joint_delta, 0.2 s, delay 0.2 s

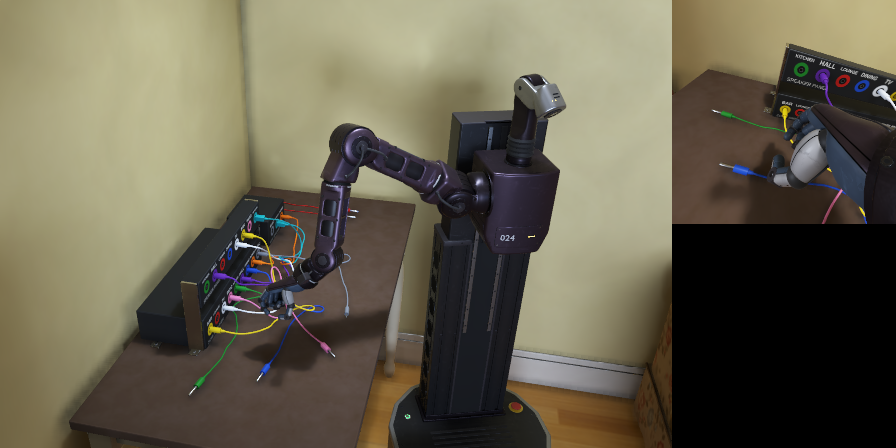R joints -13 127 -60 115 -136 40 12, 206 -618 122, 34 -25 -91, -60 -80 0, 14, tips 14 21 91, 14 58 92, 5 36 62, -8 34 55, -18 32 50. Torso joints 630. Base. Camera 1440 -631 1054, -87 11 -48, 12 99 1

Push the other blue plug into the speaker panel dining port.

R474377534436382535504499t500500500i500500500m500500500r500500500l500500500 B500500500
